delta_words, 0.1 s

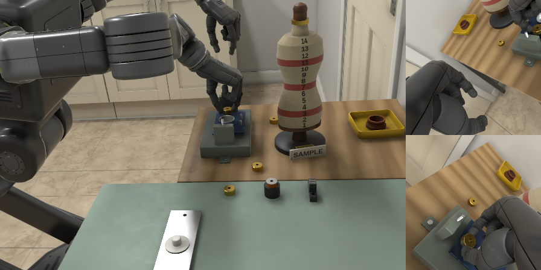R 12 457 959, -1 100 0, 100 1 10, 8, tips 15 31 124, 15 63 125, 7 45 63, -11 43 56, -22 42 51. L 20 380 1170, 0 100 0, -80 0 60, 18, tips 15 -24 125, 16 -70 126, 6 -44 74, -10 -41 66, -22 -39 60. Base. Camera 518, -5 48 88, 99 10 0

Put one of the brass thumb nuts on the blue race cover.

R right 0 tipnear 1 cw 33 close 8t502513497i502486496m500500500r501499500l501499501 L down 1 close 1t500500500i500500500m500500500r500500500l500500500 B500500500
